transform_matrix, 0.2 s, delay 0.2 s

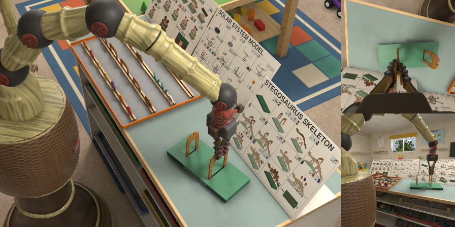R 738 -35 153, 2 4 -100, -79 62 1, 4. Camera 743 -1068 1466, -11 67 -74, 99 16 -1
matrix: -0.616 -0.787 0.020 0.738 -0.787 0.616 0.035 -0.035 -0.040 0.006 -0.999 0.153; gripper: 0.004

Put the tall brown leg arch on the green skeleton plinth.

matrix: -0.617 -0.787 0.005 0.737 -0.787 0.617 0.003 -0.030 -0.006 -0.002 -1.000 0.149; gripper: 0.000
